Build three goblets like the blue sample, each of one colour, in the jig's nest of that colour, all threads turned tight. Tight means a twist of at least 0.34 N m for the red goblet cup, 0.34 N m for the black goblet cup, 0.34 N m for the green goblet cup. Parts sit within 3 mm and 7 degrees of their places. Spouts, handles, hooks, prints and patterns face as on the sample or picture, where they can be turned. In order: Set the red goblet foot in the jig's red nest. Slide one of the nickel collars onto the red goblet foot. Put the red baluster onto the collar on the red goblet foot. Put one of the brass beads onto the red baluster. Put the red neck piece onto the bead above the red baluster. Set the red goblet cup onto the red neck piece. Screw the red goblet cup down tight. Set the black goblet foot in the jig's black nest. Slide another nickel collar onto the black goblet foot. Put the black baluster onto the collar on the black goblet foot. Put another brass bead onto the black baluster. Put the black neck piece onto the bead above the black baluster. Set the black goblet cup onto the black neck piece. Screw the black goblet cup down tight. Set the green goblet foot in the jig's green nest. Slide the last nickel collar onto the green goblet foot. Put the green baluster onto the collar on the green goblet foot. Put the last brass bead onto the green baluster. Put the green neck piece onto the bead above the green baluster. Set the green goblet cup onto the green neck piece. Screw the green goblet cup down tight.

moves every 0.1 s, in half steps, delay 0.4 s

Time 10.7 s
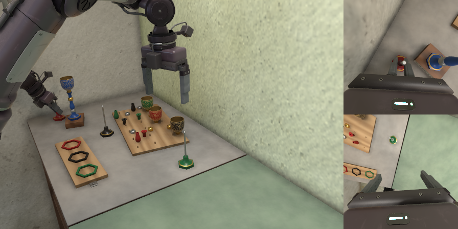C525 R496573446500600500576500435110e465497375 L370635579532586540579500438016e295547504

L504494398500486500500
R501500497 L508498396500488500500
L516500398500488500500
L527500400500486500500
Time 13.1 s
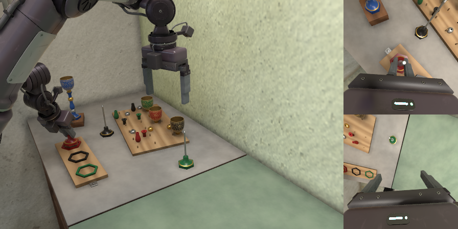C525 R496573445500600500576500435110e465497375 L403630511516586549595500469016e338533510

L499502498
hold
hold
L499500498500500500516
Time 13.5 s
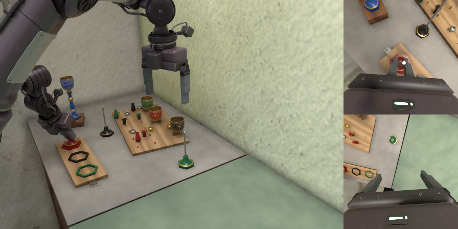C525 R496573445500600500576500435110e465497375 L403633511516586549595500469016e339534510

hold
hold
hold
hold
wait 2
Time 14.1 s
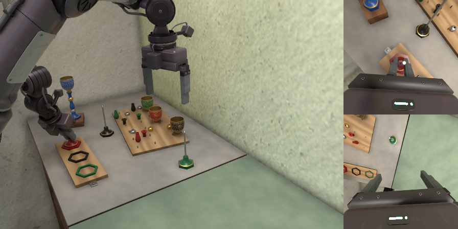C525 R496573445500600500576500435110e465497375 L403633511516586549595500469019e339535510

hold
hold
hold
L497500499
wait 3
L497476499
L497448499
L499422498e482458490
L498406497e480442484
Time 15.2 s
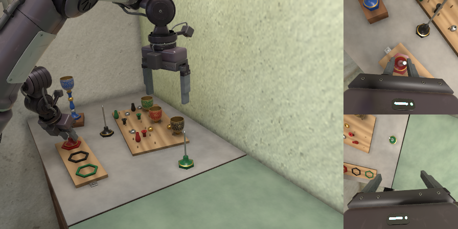C525 R496573445500600500576500435110e465497375 L403633511516586549595500469032e339535510

L499398498e477444482
L508406502500502500500e478458483
L543450515500514500500e505486492
L579498528500526500500e530508502
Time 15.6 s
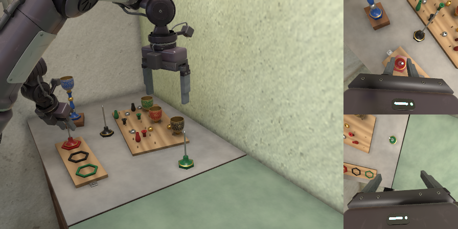C525 R496573445500600500576500435110e465497375 L403620512516586549595500469032e336529509

L594524533500532500500e544520506
L597530533500532500500e545524504
L596530532502532499500e549526502
L595530530502534499500e550528501
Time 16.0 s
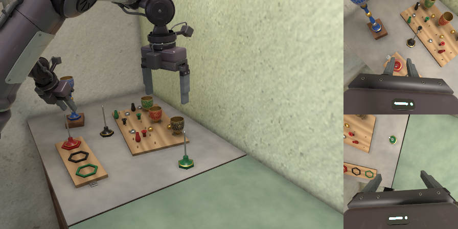C525 R496573445500600500576500435110e465497375 L410605514519586548593500462032e332520506

L596530532502534499500e554532499
L594530533501532497500e556532495
L591534532499532498500e560532490
L584536528502530499500
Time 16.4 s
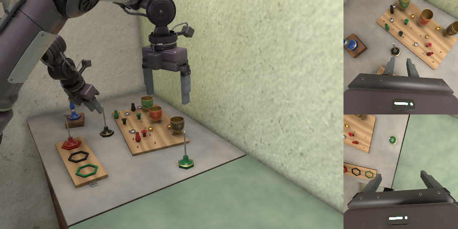C525 R496573445500600500576500435110e465497375 L431612521530586542581500441032e342524507

L558538518502520499500
L529538508501510497500
L508524502
L498508501
